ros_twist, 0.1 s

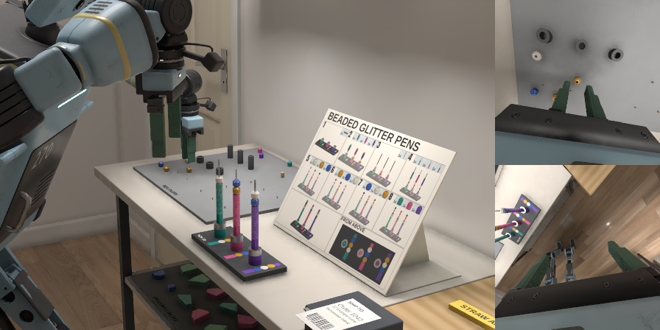R 424 -288 1134, 0 0 -100, 0 -100 0, 110. L 295 537 858, 0 0 -100, 58 -82 0, 28. Base. Camera 688 -1443 1454, -11 95 -30, 99 11 0

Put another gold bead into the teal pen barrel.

right_twist: {linear: {x: 0.000, y: 0.000, z: 0.000}, angular: {x: 0.00, y: 0.00, z: 0.00}}
right_gripper: {position: 0.110}
left_twist: {linear: {x: 0.000, y: 0.010, z: -0.090}, angular: {x: 0.00, y: 0.00, z: 0.00}}
left_gripper: {position: 0.028}
cmd_vel: {linear: {x: 0.000, y: 0.000}, angular: {z: 0.00}}
